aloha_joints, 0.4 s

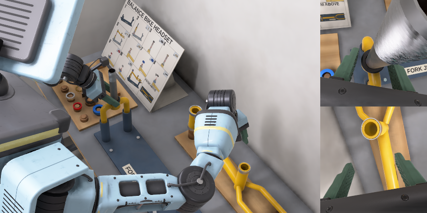R joints 93 37 -65 71 -128 93 -43, 644 -363 188, 18 -26 -95, -92 30 -26, 71. L joints 74 32 -59 120 -142 79 36, 511 62 208, 52 -36 -78, -57 -82 0, 51. Torso joints 426. Base. Camera -160 -758 1276, 51 46 -73, 68 -73 2
[1.283, 0.565, -1.038, 2.087, -2.474, 1.371, 0.635, 0.46, 1.631, 0.654, -1.142, 1.237, -2.229, 1.618, -0.743, 0.65, 0.426, 0.000, 0.000, 0.000]

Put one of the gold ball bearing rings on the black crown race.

[1.274, 0.613, -1.019, 2.166, -2.456, 1.397, 0.654, 0.46, 1.631, 0.656, -1.142, 1.242, -2.229, 1.620, -0.740, 0.65, 0.426, 0.000, 0.000, 0.000]
